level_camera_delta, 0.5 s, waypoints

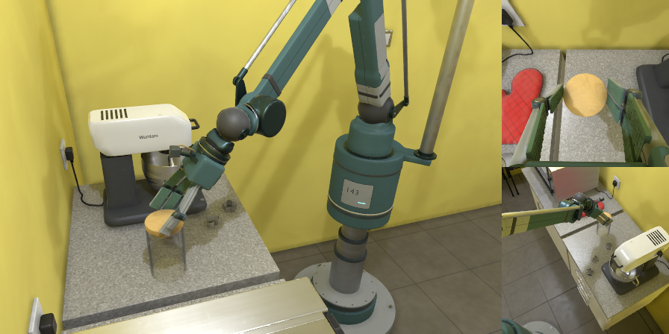R -210 618 849, -58 79 -18, -30 0 96, 98. Camera 1680, 1 48 88, 100 -3 0

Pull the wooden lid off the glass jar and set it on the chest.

R500500501499500499490
